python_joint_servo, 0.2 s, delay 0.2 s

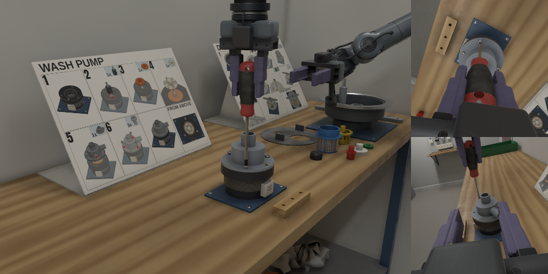R joints 54 71 -88 103 -6 56 51, 416 -185 217, 0 100 -6, 100 0 0, 46. L joints 124 15 -127 118 -52 18 -67, 401 77 231, -1 0 -100, 96 27 -1, 33. Torso joints 587. Base. Camera -4 689 374, 61 -73 -31, -77 -64 0
right.servo_j([0.934, 1.242, -1.538, 1.797, -0.099, 0.980, 0.885])
right.gripper.move(0.046)
left.servo_j([2.165, 0.268, -2.216, 2.054, -0.905, 0.320, -1.169])
left.gripper.move(0.033)
torso.move(0.587)
base.move(0.000, 0.000, 0.000)

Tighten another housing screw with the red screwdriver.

right.servo_j([0.935, 1.244, -1.537, 1.799, -0.099, 0.979, 0.886])
left.servo_j([2.208, 0.233, -2.269, 2.069, -0.838, 0.318, -2.070])
left.gripper.move(0.000)
torso.move(0.586)
